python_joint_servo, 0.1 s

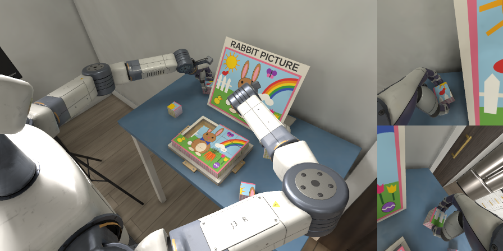R joints 92 29 -99 88 61 -103 122, 617 -203 949, 0 0 -100, 42 -91 0, 40, tips 15 20 124, 23 75 125, 6 75 125, -10 42 56, -22 41 51. L joints 77 28 -83 55 54 -53 68, 789 229 893, 12 -24 -96, -90 -44 0, 54, tips 15 -12 124, 24 -81 126, 6 -81 125, -10 -40 66, -22 -39 60. Torso joints 675. Base. Camera 127 -376 1588, 44 52 -73, 69 -72 -10
right.servo_j([1.612, 0.510, -1.725, 1.535, 1.071, -1.796, 2.131])
right.gripper.move(0.040)
right.move_thumb(0.015, 0.020, 0.124)
right.move_index(0.023, 0.075, 0.125)
right.move_middle(0.006, 0.075, 0.125)
right.move_ring(-0.010, 0.042, 0.056)
right.move_little(-0.022, 0.041, 0.051)
left.servo_j([1.351, 0.490, -1.444, 0.956, 0.951, -0.919, 1.181])
left.gripper.move(0.054)
left.move_thumb(0.015, -0.012, 0.124)
left.move_index(0.024, -0.081, 0.126)
left.move_middle(0.006, -0.081, 0.125)
left.move_ring(-0.010, -0.040, 0.066)
left.move_little(-0.022, -0.039, 0.060)
torso.move(0.675)
base.move(0.000, 0.000, 0.000)

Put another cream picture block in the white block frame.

right.servo_j([1.622, 0.437, -1.708, 1.634, 1.043, -1.767, 2.054])
right.gripper.move(0.025)
right.move_thumb(0.016, 0.040, 0.119)
right.move_index(0.022, 0.064, 0.123)
right.move_middle(0.006, 0.064, 0.122)
right.move_ring(-0.011, 0.043, 0.056)
right.move_little(-0.021, 0.041, 0.051)
left.servo_j([1.349, 0.488, -1.444, 0.952, 0.950, -0.916, 1.181])
left.move_thumb(0.015, -0.013, 0.124)
left.move_little(-0.021, -0.039, 0.060)
torso.move(0.676)
